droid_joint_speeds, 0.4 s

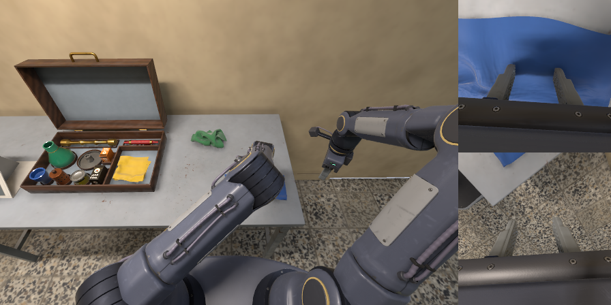R joints 7 27 -10 101 -20 49 -63, 449 -337 192, 0 0 -100, 87 -50 0, 50. L joints -53 89 -42 66 39 50 14, 494 -117 17, 0 0 -100, -3 -100 0, 54. Torso joints 593. Base. Head 0 52. Camera 49 -2 800, 62 0 -79, 0 -100 0

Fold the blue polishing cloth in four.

[0.00, 0.00, 0.00, -0.01, 0.00, 0.00, 0.00, 0.55, 0.02, 0.03, 0.01, -0.02, 0.00, -0.02, 0.00, 0.51, 0.000, 0.000, 0.000, 0.000, 0.00, 0.00]
